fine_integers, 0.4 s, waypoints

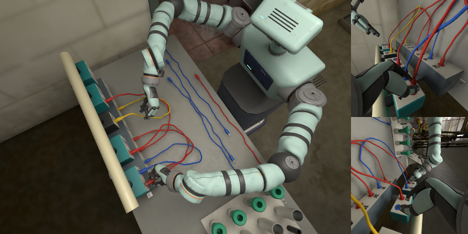R 684 -37 261, 69 7 -72, 0 99 10, 12, tips 13 22 105, 13 56 105, 6 37 62. L 773 185 204, 69 7 -72, 0 100 9, 7, tips 16 -27 104, 13 -54 106, 6 -38 52. Base. Camera 693 240 912, -15 -30 -94, -87 50 -2
68388,-3670,26072,515,23731,1179,1196,1260,2201,10478,1254,5638,10518,553,3678,6203,77258,18549,20361,451,23749,1118,673,1577,-2653,10442,1283,-5406,10573,556,-3768,5208,0,0,0

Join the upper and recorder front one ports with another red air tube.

68318,-3649,26120,511,23728,1178,1200,1271,2175,10489,1239,5665,10555,545,3701,6171,75550,18616,20249,497,23696,1205,0,1436,-3751,10144,1482,-4150,10177,559,-3611,6056,-10,-7,-1
